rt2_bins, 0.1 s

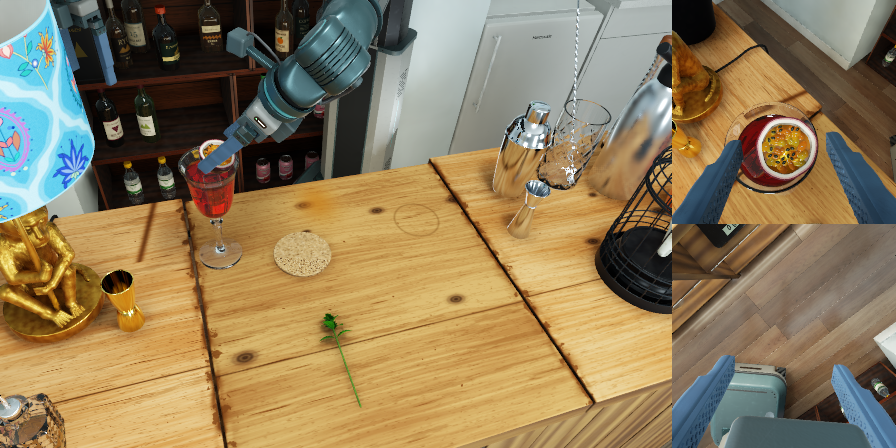R 794 -169 1164, 0 0 -100, 0 -100 0, 80. L 915 213 1223, 8 -65 -75, -99 -16 3, 68. Camera 1382 600 1688, -64 -27 -72, -46 89 7

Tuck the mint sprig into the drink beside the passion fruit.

0 128 128 128 128 128 128 0 127 139 130 125 126 127 38
